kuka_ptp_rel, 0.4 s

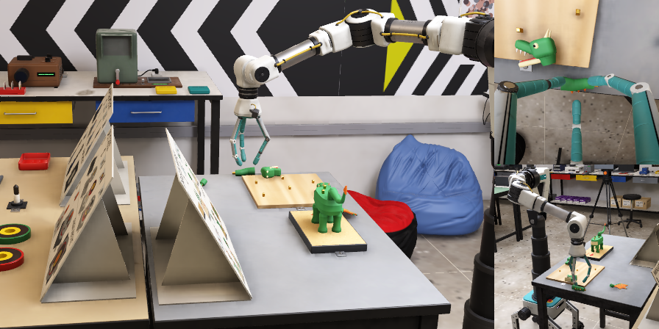R joints 92 56 -115 71 99 -68 37, 610 -529 51, 0 1 -100, 92 -40 0, 41, tips 0 -27 199, 23 14 200, -23 13 200. Torso joints 450. Base. Camera 1004 1634 709, -17 -94 -29, -98 17 3

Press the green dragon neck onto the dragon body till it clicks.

PTP_REL {A1 -2.61, A2 -1.42, A3 -0.27, A4 -2.13, A5 0.15, A6 2.32, A7 -0.53}
GRIP(41.3)
